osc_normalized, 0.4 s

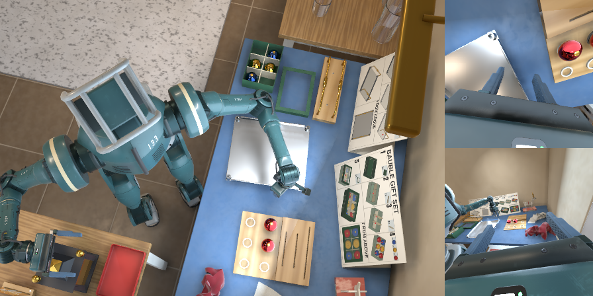R 310 -300 406, 48 88 -7, 88 -48 6, 110. L 361 440 116, 0 0 -100, 33 -94 0, 60. Base. Camera 623 62 1802, -29 14 -95, 44 90 0

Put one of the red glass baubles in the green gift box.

[0.000, 0.000, 0.000, 0.000, 0.000, 0.000, -1.00, 0.433, -0.409, -0.019, 0.007, 0.003, -0.312, -0.09, 0.000, 0.000, 0.000]
